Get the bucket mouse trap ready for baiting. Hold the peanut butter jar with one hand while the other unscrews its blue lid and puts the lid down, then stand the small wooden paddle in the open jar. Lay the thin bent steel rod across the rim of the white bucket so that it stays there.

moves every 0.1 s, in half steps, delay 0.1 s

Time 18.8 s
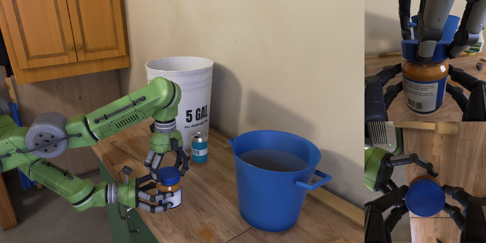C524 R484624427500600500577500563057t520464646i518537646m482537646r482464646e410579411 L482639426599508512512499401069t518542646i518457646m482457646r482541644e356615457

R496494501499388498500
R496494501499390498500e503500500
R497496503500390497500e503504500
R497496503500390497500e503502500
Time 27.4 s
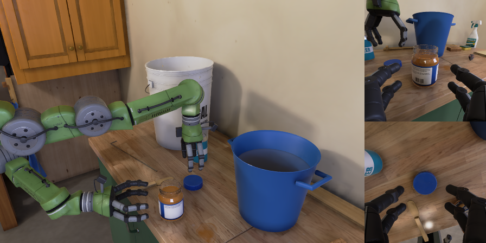C524 R503636463500600500519500402074t518455646i518545646m482545646r482455646e432576431 L464644424599509512512499401090t518553647i518447647m482447647r482553647e341624462

Lt500497500i500501500m500502500r500499500
R496490493 L495498504500500503500t500492500i500507500m500507500r500493500
R499482483500504500500 L495498509496500508500t500488495i500511497m500512496r500489496
R502468465500508500500 L491498518493498519500i500511494m500512493r500489494
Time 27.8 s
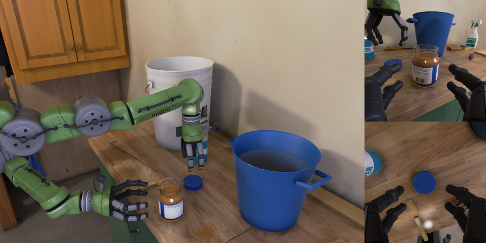C524 R503634462500600500519500402074t518455646i518545646m482545646r482455646e432576431 L463644424599510512512499401080t518547647i518451647m482451646r482549647e341624462

R506452448500512500500 L486496524489498530500t500494495i500512488m500512487r500488488
R509438430500514500500 L484494531486496540500t500494492i500505493m500505493r500495493
R511430420498516501500 L483494535483496545500i500504493m500504493r500496493
R512424414498518501500e512466461 L481496537483496548500i500503495r500498495e504484507
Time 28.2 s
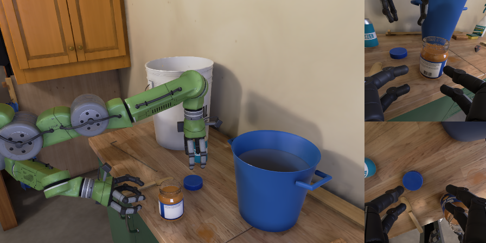C524 R505624450500600501510501400074t518455646i518545646m482545646r482455646e432573426 L461644430593534512515494401056t518536637i518464636m482465635r482535636e338622465

R512424414500520500500e510484478 L482498538484496550500t500499498e520476509
R512432414500520500500e514462460 L482496538484494550500t500499497e518484503
R515440412498518501500 L484494537484492550500t500498500i500502499m500502499r500497499
R513454403498518501500 L484498537485490551500t500497502i500506498m500506498r500493498
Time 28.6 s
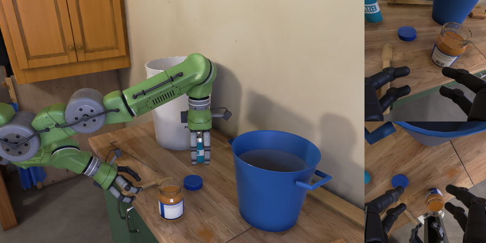C524 R508609432500600501495501400074t518455646i518545646m482545646r482455646e434566417 L457645438575565509522488403051t518534633i518467632m482467632r482533632e341619468

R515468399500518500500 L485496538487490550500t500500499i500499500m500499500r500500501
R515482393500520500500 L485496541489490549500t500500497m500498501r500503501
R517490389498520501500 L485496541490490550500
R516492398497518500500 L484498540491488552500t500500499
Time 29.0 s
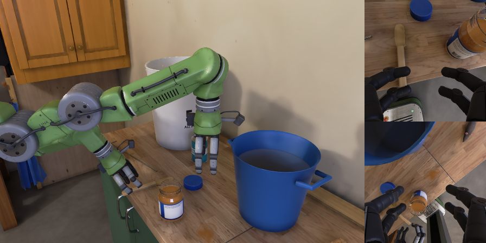C524 R512604409500600501481501402074t518455646i518545646m482545646r482455646e437560406 L453645446546588505533489406049t518533632i518468632m482468632r482532632e352611468

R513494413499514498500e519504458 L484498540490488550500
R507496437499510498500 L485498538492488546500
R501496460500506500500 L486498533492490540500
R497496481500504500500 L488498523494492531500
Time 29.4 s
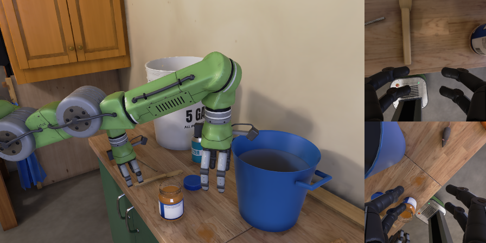C524 R516603393500600500472500404074t518455646i518545646m482545646r482455646e440559397 L450646453513599502543496410050t518533632i518467632m482468632r482533632e366599470

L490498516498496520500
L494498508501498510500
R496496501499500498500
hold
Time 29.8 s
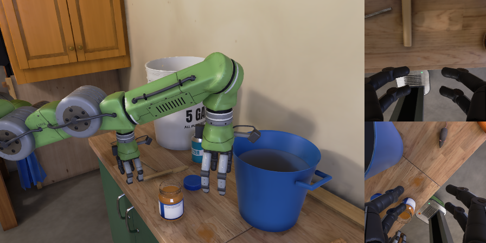C524 R516603391500600500471500404074t518455646i518545646m482545646r482455646e440558396 L448646456500600500546500411050t518533632i518467632m482468632r482533632e372592472

hold
L502498509t500498499i500502499m500501499r500498499
L510502518t500495499i500505499m500504499r500495499
L523506533499502498500i500505499m500504499
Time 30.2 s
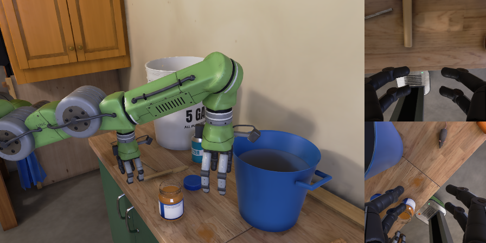C524 R516603391500600500471500404074t518455646i518545646m482545646r482455646e440558396 L449646457500600500546500411048t518532631i518468631m482468632r482532631e373592472

L533508548i500504499r500496499
L540510558500502500500t500495500i500505500m500506500r500495500
L541516562500502500500t500497499i500502499m500503499r500497499
R494498499 L536524556t500494498i500507498m500507497r500493498
